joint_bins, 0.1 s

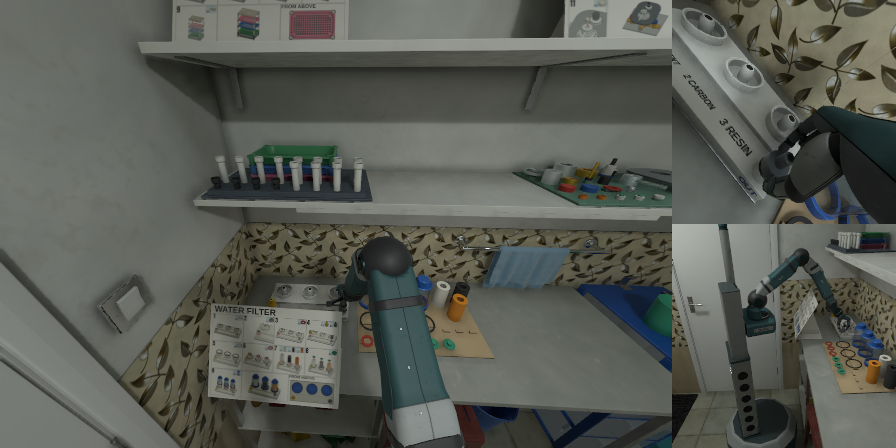R joints 7 44 106 -7 0, 641 -52 72, 0 0 -100, 99 -12 0, 23, tips 13 21 124, 16 72 125, 7 45 70. Torso joints 731. Base. Camera 27 149 847, 83 -23 -50, -27 -96 0

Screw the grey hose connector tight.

128 128 128 128 128 42 123 131 128 132 125 128 128 128 128 128 128 128 128
